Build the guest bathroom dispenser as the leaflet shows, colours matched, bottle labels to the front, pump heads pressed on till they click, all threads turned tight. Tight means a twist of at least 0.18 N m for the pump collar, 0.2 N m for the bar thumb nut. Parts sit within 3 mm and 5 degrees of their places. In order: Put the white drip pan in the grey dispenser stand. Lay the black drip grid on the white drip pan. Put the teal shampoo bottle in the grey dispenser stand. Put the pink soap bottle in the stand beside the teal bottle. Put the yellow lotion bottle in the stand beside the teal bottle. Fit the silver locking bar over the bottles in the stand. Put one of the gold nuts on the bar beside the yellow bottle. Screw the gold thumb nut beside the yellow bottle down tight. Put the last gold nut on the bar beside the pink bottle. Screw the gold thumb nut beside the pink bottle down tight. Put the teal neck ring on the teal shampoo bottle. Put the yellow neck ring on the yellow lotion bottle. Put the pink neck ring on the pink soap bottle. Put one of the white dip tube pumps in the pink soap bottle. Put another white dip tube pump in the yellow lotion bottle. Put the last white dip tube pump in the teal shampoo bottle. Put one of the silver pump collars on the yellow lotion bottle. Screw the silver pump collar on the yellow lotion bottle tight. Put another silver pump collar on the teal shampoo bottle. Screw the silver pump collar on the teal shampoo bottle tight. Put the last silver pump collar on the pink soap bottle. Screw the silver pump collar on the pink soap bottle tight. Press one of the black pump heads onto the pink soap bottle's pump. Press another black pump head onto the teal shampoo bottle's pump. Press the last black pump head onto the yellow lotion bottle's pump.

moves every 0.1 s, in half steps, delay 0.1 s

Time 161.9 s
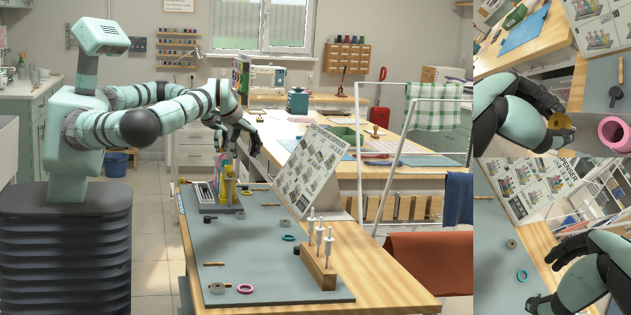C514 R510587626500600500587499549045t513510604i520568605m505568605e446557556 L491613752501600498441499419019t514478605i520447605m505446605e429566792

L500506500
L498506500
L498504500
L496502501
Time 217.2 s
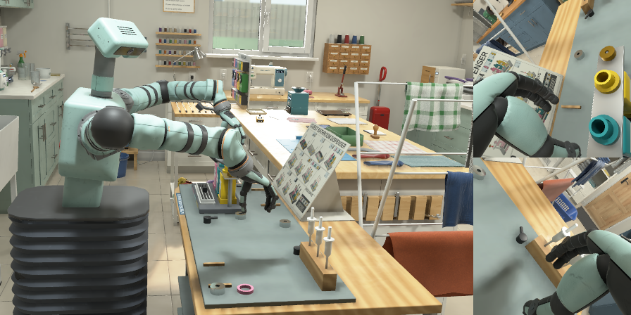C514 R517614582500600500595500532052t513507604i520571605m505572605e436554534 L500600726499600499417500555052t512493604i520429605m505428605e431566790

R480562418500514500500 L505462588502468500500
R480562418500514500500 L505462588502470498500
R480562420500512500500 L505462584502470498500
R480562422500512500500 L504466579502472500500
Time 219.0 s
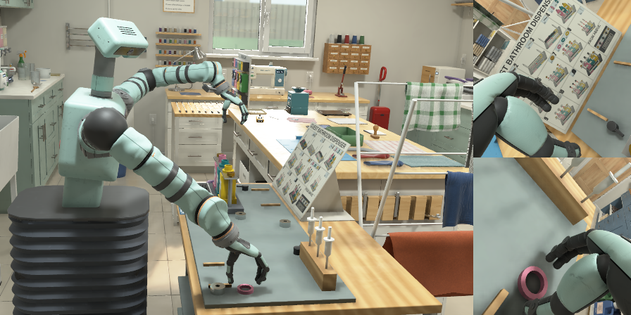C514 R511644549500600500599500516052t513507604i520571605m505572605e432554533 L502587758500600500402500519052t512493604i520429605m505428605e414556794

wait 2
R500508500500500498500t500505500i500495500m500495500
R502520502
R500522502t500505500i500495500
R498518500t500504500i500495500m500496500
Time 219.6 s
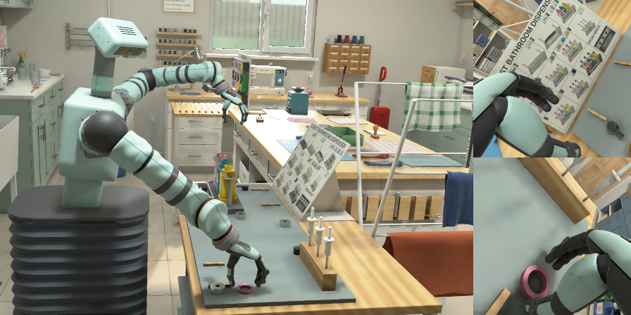C514 R511647549500600500599500516046t513510605i520568605m505569605e433557533 L502587758500600500402500519052t512493604i520429605m505428605e414556794

R498510500t500504500i500495500m500496500
Rt500504500i500495500m500496500
Ri500495500m500496500
Rt501505500i500495500m500496500
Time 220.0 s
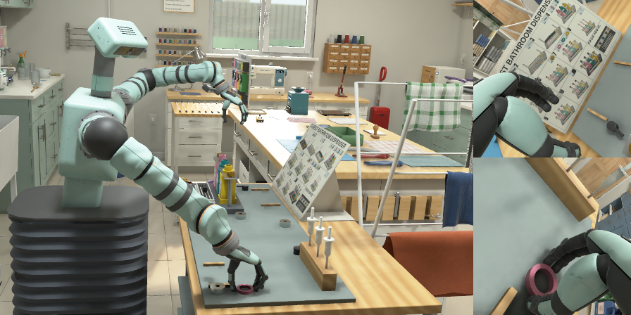C514 R511649549500600500599500516039t512512605i520563605m505564605e433559532 L502586758500600500402500519052t512493604i520429605m505428605e414556794

Ri500495500m500496501
Ri500494500m500496501
Rt500501500i500494500m500501500
Rt500502500i500498500m500499500
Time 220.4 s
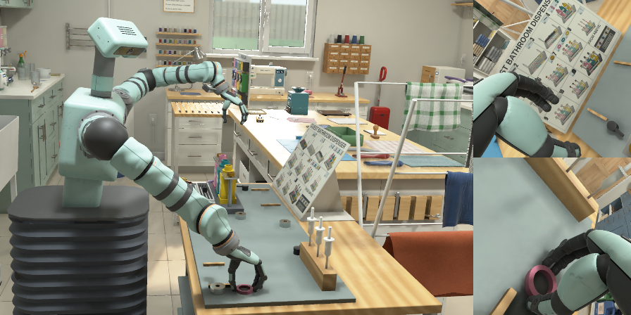C514 R512649549501600500599499516036t512512605i520560606m505561606e433559532 L502587758500600500402500519052t512493604i520429605m505428605e414556794

Rt500507499i500497499m500497499
Rt501511498i499495498m500495498
Rm500495499
R498498498
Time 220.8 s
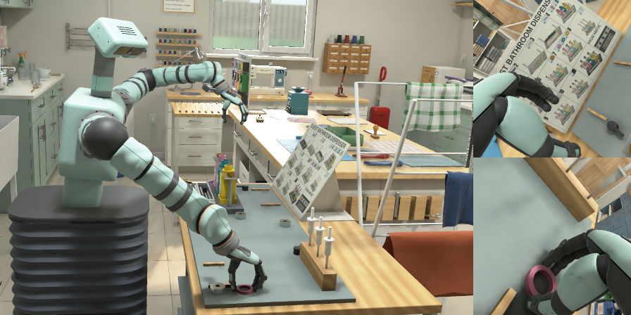C514 R512649549501600500599499516035t512513605i520560606m505560605e433559532 L502587758500600500402500519052t512493604i520429605m505428605e414556794

R498484498
R498466500
R498456502t500507500i500496500m500497499
R498458500
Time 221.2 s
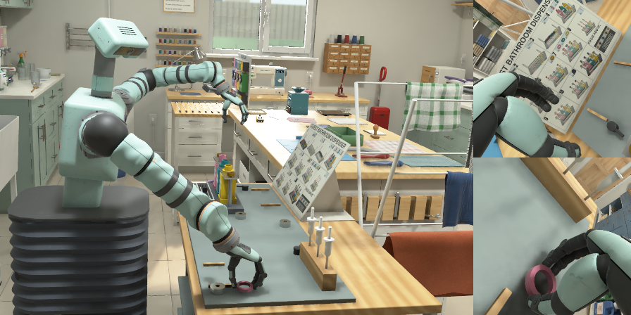C514 R512646549500600500599500516034t513513604i520559605m505560606e433556533 L503587758500600500402500519052t512493604i520429605m505428605e414556794

R496474501
hold
hold
hold
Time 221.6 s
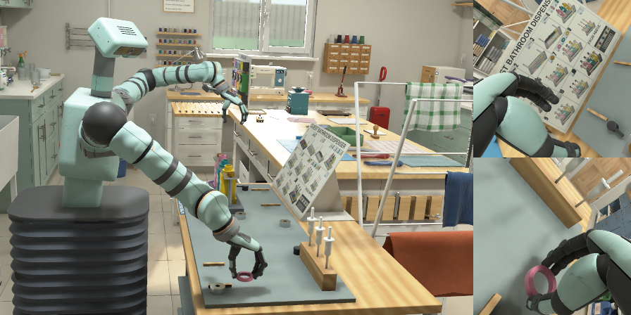C514 R511641549501600500599499516034t512513605i520559606m506560605e432551534 L502587758500600500402500519052t512493604i520429605m505428605e414556794

hold
B496508500
B489522500
B483534500
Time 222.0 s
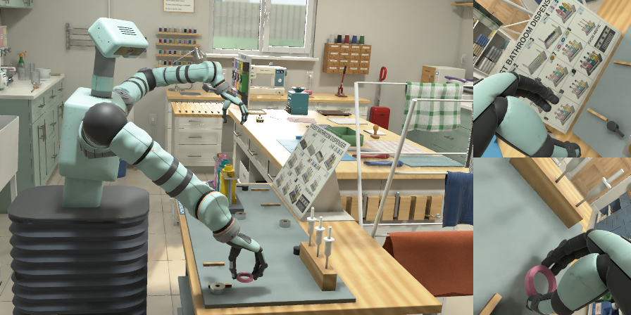C514 R511642549500600501599500516034t512513605i520559606m506560605e431551535 L502586758500600501402500519052t512493604i520429605m505428605e413556796

B480542500
B479543500
B482537500
B488526500
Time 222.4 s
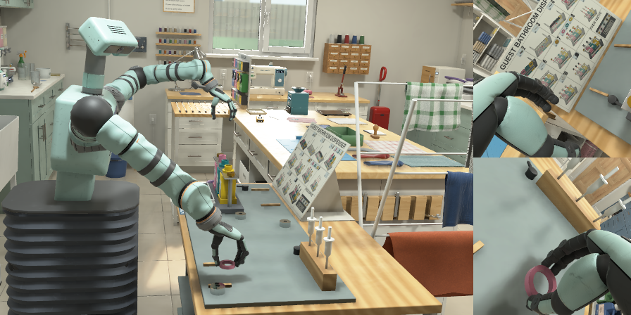C514 R499640566501600500599499516034t512513605i520559606m506560605e420551551 L490587776501600500402501519052t512493604i520429605m505428605e402555811

B495512500
hold
hold
hold
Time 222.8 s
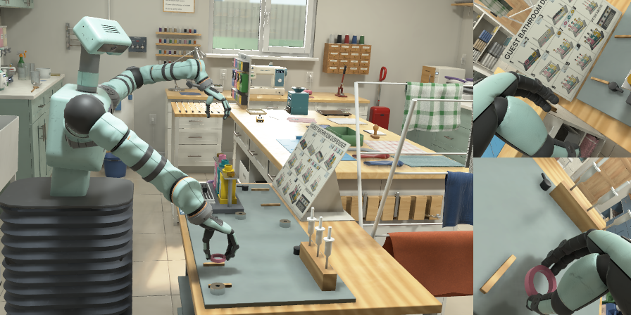C514 R496641572501600500599499516034t512513605i520559606m506560605e416552557 L486587781500600500402500519052t512493604i520429605m505428605e399556817

hold
hold
hold
hold
